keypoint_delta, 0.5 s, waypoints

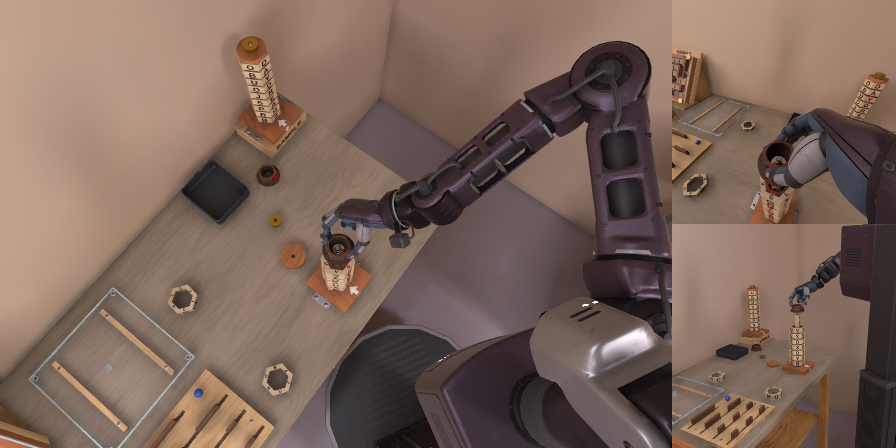R 4 800 228, -35 81 -47, -80 1 61, 35, tips 13 16 104, 19 63 106, 5 64 105, -9 35 47, -18 35 43. Base. Camera 1083, 0 95 32, 100 0 0

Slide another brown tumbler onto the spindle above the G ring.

R500523502487496505510496487t501518496i499490498m500491498r500500500l500500500 B500500500
